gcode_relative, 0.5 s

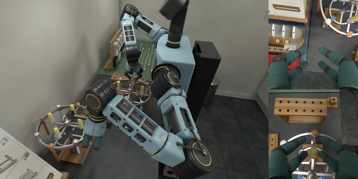R 244 -89 296, 0 -42 -91, -100 0 0, 29, tips 19 -23 131, 19 22 131, -19 20 130, -19 -20 130. L 300 440 351, 20 1 -98, 10 -100 1, 23, tips 18 19 131, 19 -19 131, -19 -19 131, -19 20 131. Base. Camera 123 759 854, 10 -78 -61, -99 -17 4

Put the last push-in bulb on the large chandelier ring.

T1 G91 G1 X2.2 Y0.1 Z17.4 A0.0 B0.0 C0.5 S32.6
T1 M100 (middle) 0.0 0.6 1.2
T2 G91 G1 X0.0 Y0.0 Z0.0 A0.0 B0.0 C0.0 S23.1
